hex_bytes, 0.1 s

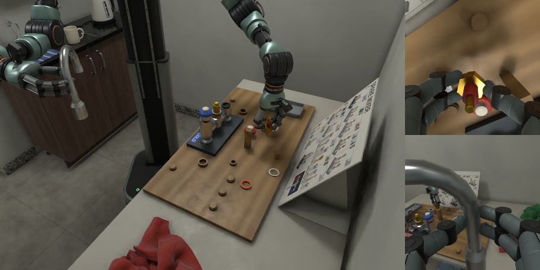R -352 350 640, 97 17 -18, -19 0 -98, 13, tips 0 -15 144, 12 15 145, -12 14 145. L 209 619 789, -1 100 0, -89 -1 -46, 20, tips 0 19 144, 12 -19 146, -12 -17 145. Base. Camera 717, -2 64 77, 100 3 0

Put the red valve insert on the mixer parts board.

800800800800800800FFF8008008008008008008008008008377E88D0800800800F66800800800800800800800800800800800800
